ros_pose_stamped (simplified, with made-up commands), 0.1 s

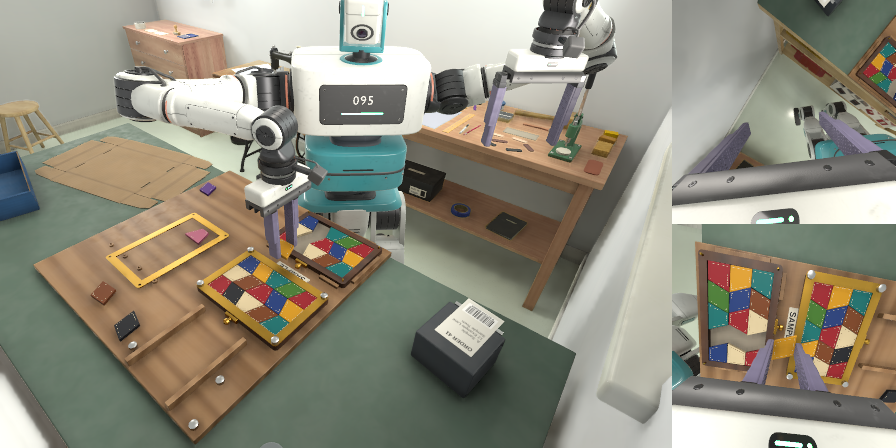R 419 -187 69, 0 -1 -100, 75 -66 1, 38. L 330 299 261, 0 0 -100, 0 -100 0, 128. Base. Camera 1039 -131 602, -79 7 -61, 7 100 2
right_pose: {position: {x: 0.4186, y: -0.1872, z: 0.0688}, orientation: {x: 0.911, y: 0.411, z: 0.001, w: 0.005}}
right_gripper: {position: 0.0382}
left_pose: {position: {x: 0.3296, y: 0.2995, z: 0.2608}, orientation: {x: 1.000, y: 0.001, z: -0.001, w: 0.000}}
left_gripper: {position: 0.1280}
base: {forward: 0.0000, left: 0.0000, turn_left: 0.000}

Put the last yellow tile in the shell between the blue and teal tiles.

right_pose: {position: {x: 0.3690, y: -0.1494, z: 0.0682}, orientation: {x: 0.913, y: 0.408, z: -0.003, w: 0.001}}
right_gripper: {position: 0.0351}
left_pose: {position: {x: 0.3297, y: 0.2996, z: 0.2609}, orientation: {x: 1.000, y: 0.001, z: 0.000, w: 0.000}}
